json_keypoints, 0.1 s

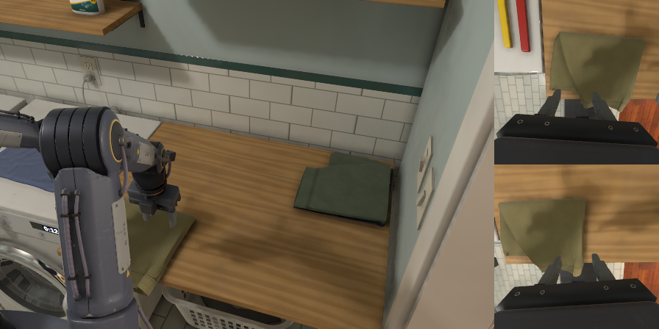R 470 -58 154, 12 6 -99, 4 -100 -6, 58. L 472 150 153, 12 -7 -99, -5 -100 7, 60. Base. Camera -151 -489 927, 73 24 -64, 30 -95 -1
{"right": {"points": [455.9, -65.8, 273.1, 468.5, -18.9, 156.6, 471.9, -97.0, 151.9]}, "left": {"points": [458.3, 158.8, 272.1, 470.2, 110.2, 155.9, 474.5, 190.1, 150.6]}, "base": [0.0, 0.0, 0.000]}

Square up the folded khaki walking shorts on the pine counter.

{"right": {"points": [468.0, -55.3, 272.3, 474.0, -12.8, 153.7, 475.0, -91.0, 151.5]}, "left": {"points": [469.4, 149.9, 271.8, 475.4, 106.3, 153.2, 477.3, 186.4, 151.0]}}
